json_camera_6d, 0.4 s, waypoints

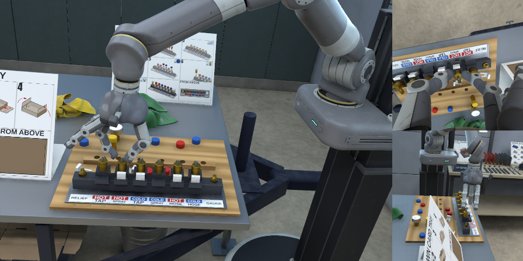R -191 57 985, -16 87 47, -97 -22 7, 18, tips 0 -22 175, 30 124 157, 0 19 177, -30 123 158. Camera 707, 10 -86 -49
{"arm": {"position": [-0.191, 0.057, 0.985], "rotation": [-0.163, 0.447, -0.880, -0.974, -0.217, 0.070], "gripper": 0.018, "thumb": [0.000, -0.022, 0.175], "index": [0.030, 0.124, 0.157], "middle": [0.000, 0.019, 0.177], "ring": [-0.030, 0.123, 0.158]}}

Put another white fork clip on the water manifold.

{"arm": {"position": [-0.236, 0.036, 1.008], "rotation": [-0.813, 0.125, -0.569, -0.546, -0.502, 0.671], "gripper": 0.012, "thumb": [0.000, -0.023, 0.175], "index": [0.030, 0.125, 0.157], "middle": [0.000, 0.020, 0.178], "ring": [-0.030, 0.124, 0.157]}}
